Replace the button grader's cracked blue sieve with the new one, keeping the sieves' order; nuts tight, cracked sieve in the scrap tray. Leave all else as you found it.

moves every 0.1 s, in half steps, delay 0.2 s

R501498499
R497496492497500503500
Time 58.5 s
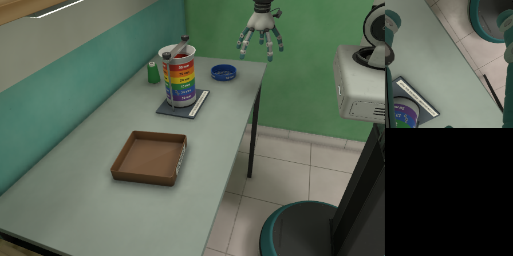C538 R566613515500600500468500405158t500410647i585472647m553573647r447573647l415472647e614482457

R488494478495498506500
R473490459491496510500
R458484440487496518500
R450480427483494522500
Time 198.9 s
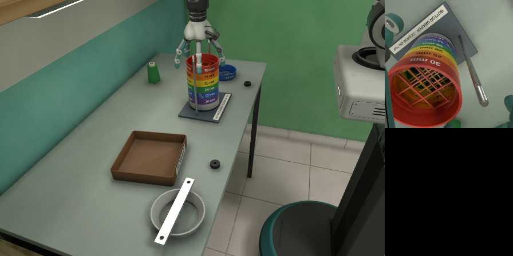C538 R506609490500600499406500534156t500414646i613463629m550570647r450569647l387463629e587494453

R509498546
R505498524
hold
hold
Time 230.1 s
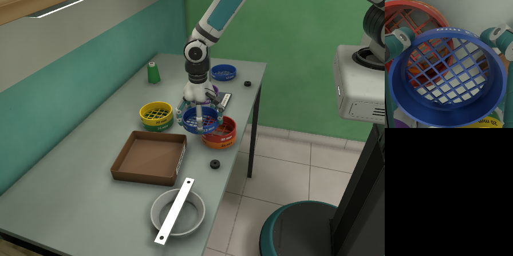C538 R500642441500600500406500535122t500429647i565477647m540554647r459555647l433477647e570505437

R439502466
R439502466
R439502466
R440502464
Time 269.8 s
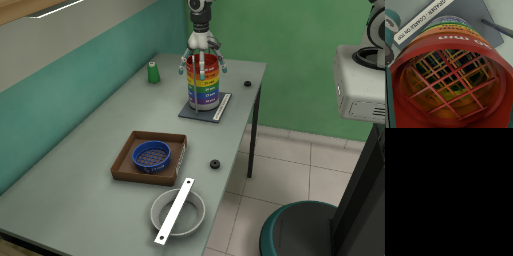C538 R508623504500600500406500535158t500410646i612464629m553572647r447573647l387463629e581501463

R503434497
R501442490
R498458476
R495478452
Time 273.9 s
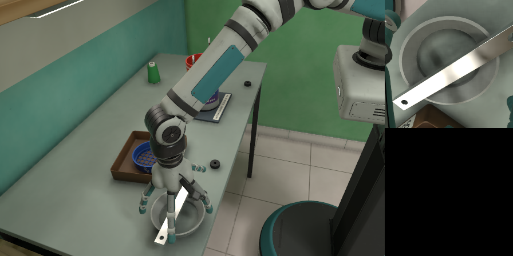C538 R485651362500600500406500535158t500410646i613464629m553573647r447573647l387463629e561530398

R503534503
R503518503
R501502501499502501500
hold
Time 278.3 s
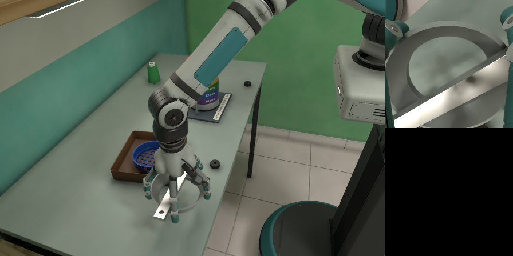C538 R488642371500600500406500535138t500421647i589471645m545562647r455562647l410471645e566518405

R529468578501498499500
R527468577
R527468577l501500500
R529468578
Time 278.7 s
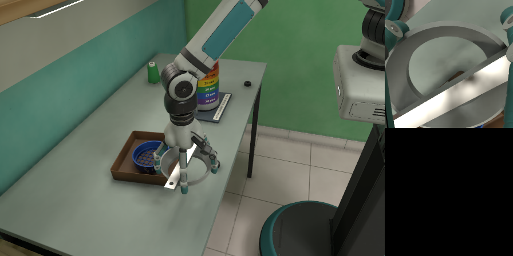C538 R494635387500600500406500535138t500421647i589471645m545562647r455562647l410471645e571507413

R529468578
R527468577
R527468577
R527468577
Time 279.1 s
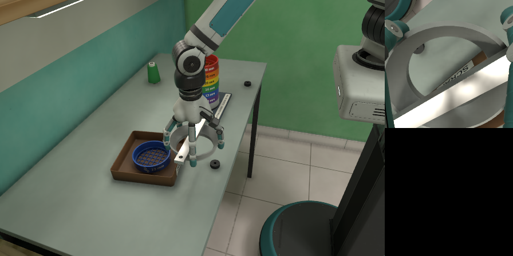C538 R499630402500600500406500534138t500421647i589471645m545562647r455562647l411471645e575501420

R529468578
R529468578
R527468577
R527468577
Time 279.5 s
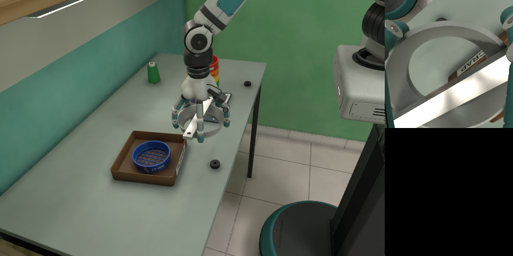C538 R505623419500600500406500534138t500421647i589471645m545562647r455562647l411471645e582494427

R529468578
R529468578
R529468578
R527468577
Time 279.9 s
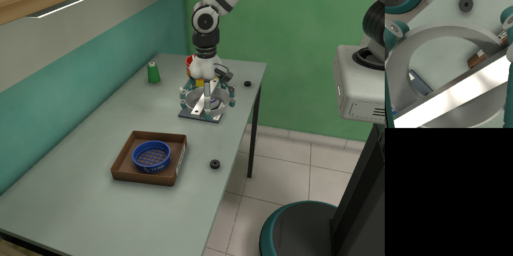C538 R511617436500600500406500534138t500421647i589471645m545562647r455562647l411471645e590489434

R527470577
R527468577
R529468578
R528472579
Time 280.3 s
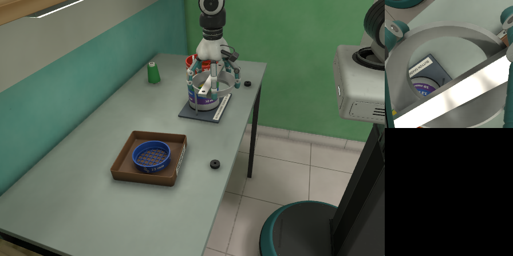C538 R517611452500600500406500534138t500421647i589471645m545562647r455562647l411471645e596486439

R528476579
R529480581
R529484581
R529488581
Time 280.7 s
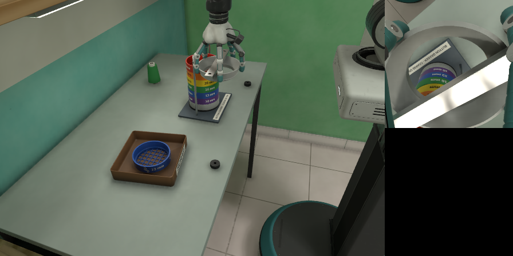C538 R523605472500600500406500534138t500421647i589471645m545562647r455562647l411471645e603483445

R528490579
R513490574
R493490564
R467492548
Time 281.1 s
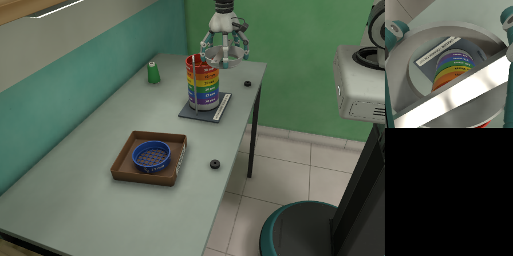C538 R529602489500600500406500534138t500421647i589471645m545562647r455562647l411471645e604484450

R445492536
R432492530
R430492526
R444494519
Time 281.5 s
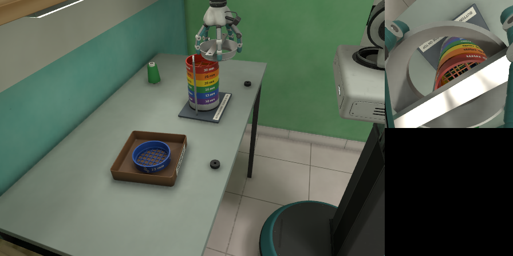C538 R522601499500600500406501534138t500421647i589471645m545562647r455562647l411471645e598488454

R464496513
R485496508
hold
hold
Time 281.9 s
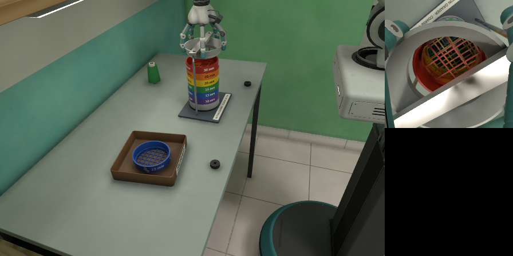C538 R508601503501600500406501535138t500422647i589471645m545562647r455562647l411471645e589494459

R503498500
hold
hold
R501498499
R501500499
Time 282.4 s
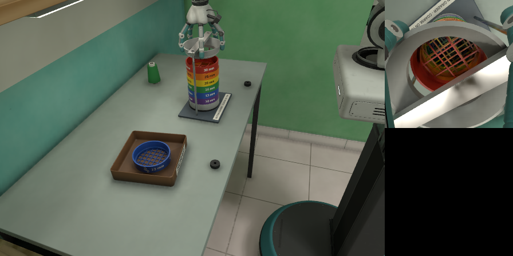C538 R508601504500600500406500535138t500421647i589471645m545562647r455562647l411471645e589494459

hold
Rm489486502r512487502
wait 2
R506498500
R507502498
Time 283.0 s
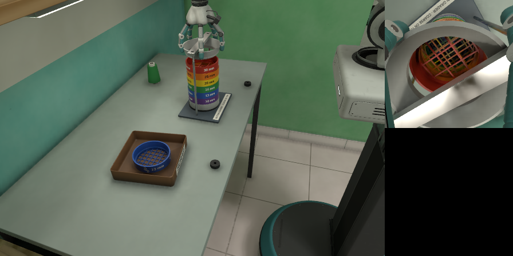C538 R508601503500600500406500535138t500422647i589471645m545562647r456562647l411471645e589494459

hold
hold
hold
R503502500
R504508501
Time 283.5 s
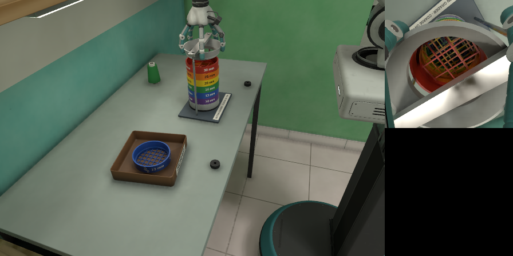C538 R509602503500600500406500535138t500422647i589471645m545562647r456562647l411471645e589494459

R504514501
R501516501
R503516500
R503514500
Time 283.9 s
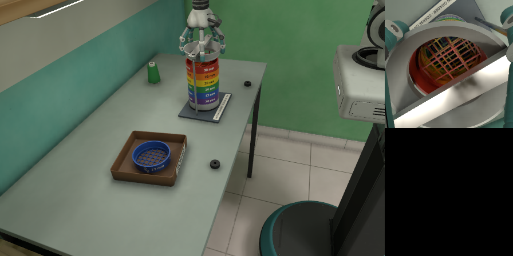C538 R509605503500600500406500535138t500422647i589471645m545562647r456562647l411471645e588495459

R503508500
hold
hold
hold
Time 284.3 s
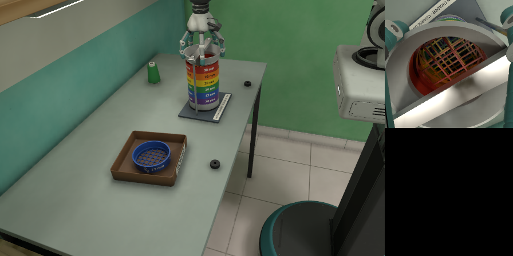C538 R509607503500600500406500535138t500422647i589471645m545562647r456562647l411471645e587495460

hold
R500498500
R497498503
R497496503
R497496503
hold
R503498500
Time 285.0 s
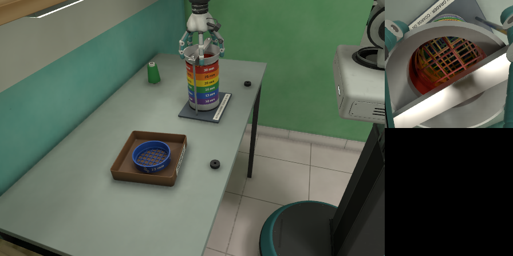C538 R508607504500600500406500535138t500422647i589471645m545562647r456562647l411471645e586496460

R504502498
R503506500
R503508500
R503508500
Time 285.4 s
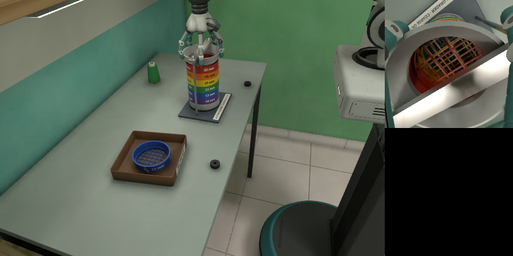C538 R508608503500600500406500535138t500422647i589471645m545562647r456562647l411471645e586496460

R503506500
R504504501m488487502r511487502
hold
hold
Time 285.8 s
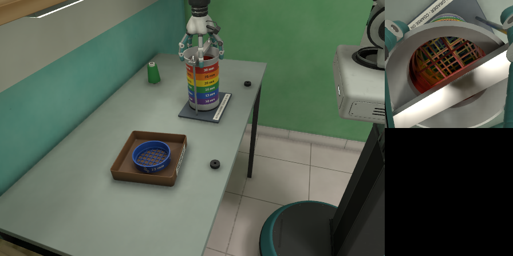C538 R508610504500600500406500535138t500422647i589471645m545562647r456562647l411471645e586497460

hold
R503498500500500500500
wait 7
Rt501513502m492490502r507490502
Rt500504501m498497501r502497501
Rt500499500m500501500r500501500
hold
Rm500500501r500501500
Rt500499500m500500501
Rt500497501m501502501r499502501
Rt500492501i509497495m505507500r495507501l491497495
Rt500493500i513496492r495506500l484495491
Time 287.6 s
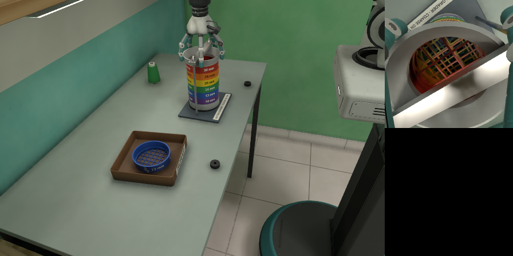C538 R508610504500600500406500534144t500419646i589471645m547565647r454565647l411471645e586497460

Ri513496492l484495490
Rt500500499i512496492l486495490
Ri509497494l491497492
Ri508498494l494498495
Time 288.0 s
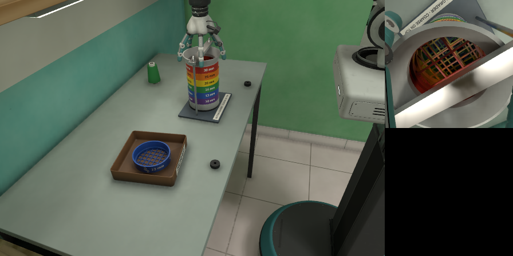C538 R508610504500600500406500534158t500411647i602467638m552572647r449571647l396466636e586497460

Ri506498495l496499497
hold
R503496500
R503486500
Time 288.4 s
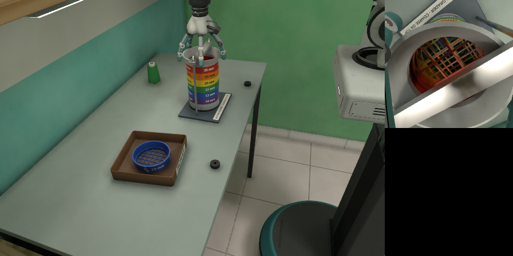C538 R508610504500600500406500534158t500412646i612464630m552572647r449571647l387463629e586497460

R503476500
R503472500
R503474500
R501484501
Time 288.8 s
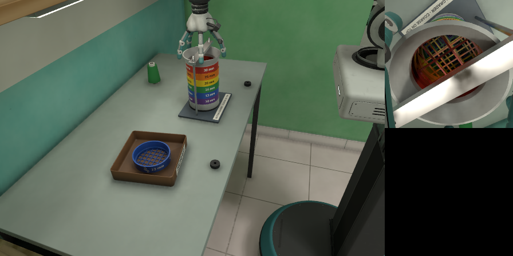C538 R508607503500600500406500534158t500412646i613463629m552572647r449571647l388464630e587496460

hold
hold
hold
R506482500t500503500m499498500r501499500
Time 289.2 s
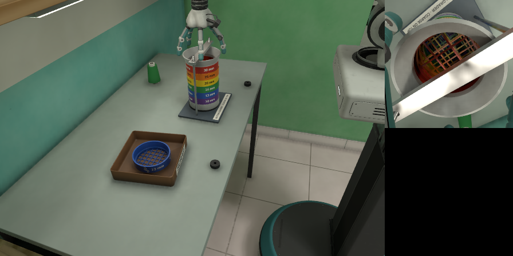C538 R508604504500600500406500534158t500412646i613463629m552572647r449571647l388464630e588495459

R511468497t500506500m497495500r503496500
R524468492t500509500m495493500r505493500
R539476487t500510501m494492500r506492500
R563488479t500509500m494492499r506492499
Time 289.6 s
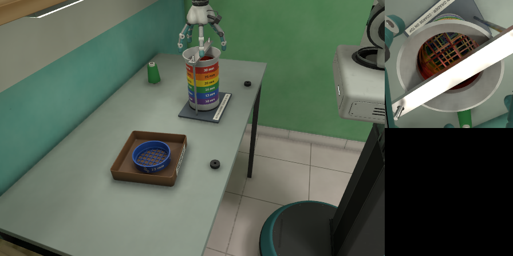C538 R509600503500600500406500534151t500417646i613463629m550568647r451568647l388464630e589494458

R579496472499498499500t500506500m494492500r506492500
R578500465499496499500t500505500m494492500r506491500
R565502459500492500500t500505500m494491500r506491500
R540502447500486500500t500506500m493491500r506491500
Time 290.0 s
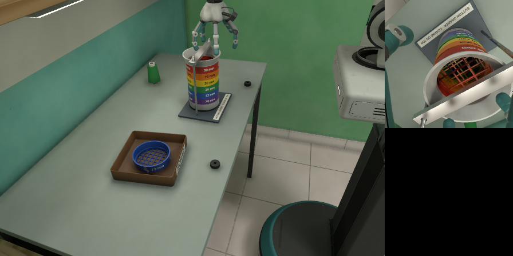C538 R523598498500600500406500534127t500428647i613463629m542558647r458558647l388464630e599487454

R518500433500480500500t500507500m493491500r507491500
R498500417499472499500t500508500m493491500r507491500
R487502404499468499500t500508500m493490500r507491500
R484506399500466500500t500508500m493490500r507490500
